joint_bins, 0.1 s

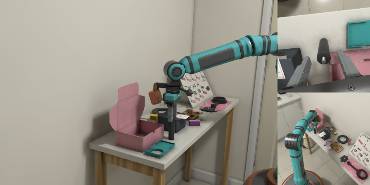R joints -64 11 96 0 73 34, 366 626 112, 0 0 -100, -50 87 0, 54. Camera -632 1549 558, 79 -57 -24, -58 -81 2

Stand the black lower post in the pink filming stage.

128 128 129 128 126 128 126
